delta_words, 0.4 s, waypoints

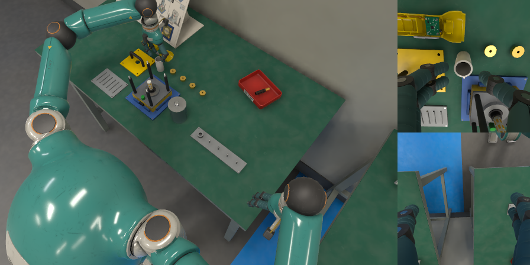R 184 764 138, 0 100 1, -76 -1 65, 126, tips 0 -75 146, 12 74 147, -12 74 147. L -188 879 803, 0 100 0, 74 0 -67, 42, tips 0 30 145, 12 -29 146, -12 -29 146. Base. Camera 968, -2 89 46, 100 2 0

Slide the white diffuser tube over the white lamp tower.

R tipnear 1i500500500 L right 2 down 23 close 10t500494500i500506500m500506500 B500500500
